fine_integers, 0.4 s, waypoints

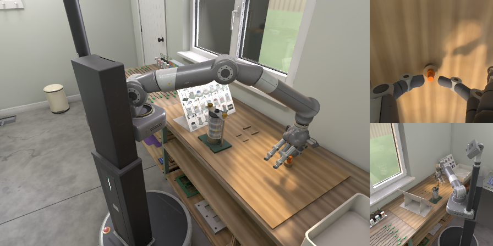R 484 -604 61, 0 0 -100, -90 44 0, 28, tips 0 -27 158, 30 124 157, 0 24 160, -30 125 157. Base. Camera -479 -742 780, 64 55 -53, 65 -76 0
48437,-60376,6135,-16653,26625,8,2773,0,-2687,15790,3034,12413,15718,0,2416,16016,-3034,12453,15692,0,0,0

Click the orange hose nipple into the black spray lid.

48469,-60330,4702,-16617,26650,-49,2814,0,-2712,15791,3034,12499,15747,0,2381,15958,-3034,12476,15768,-3,0,-2
